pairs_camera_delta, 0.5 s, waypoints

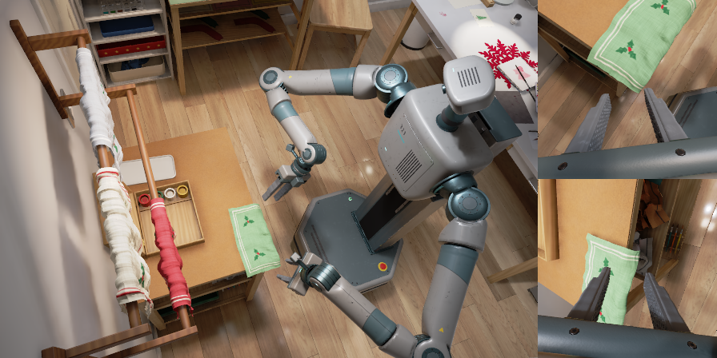R 10 69 1521, -56 60 57, 73 4 68, 51. L 57 316 1383, -41 11 91, 49 -81 32, 51. Base. Camera 1448, 13 -46 -88

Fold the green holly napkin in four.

R: position x=+3 y=-3 z=-3 rotation rx=+0.0 ry=-0.4 rz=+0.2 grip=+3 | L: position x=-26 y=+28 z=+15 rotation rx=+32.6 ry=+6.4 rz=-16.7 grip=+3 | base forward=+0 left=+0 turn_left=+0.0
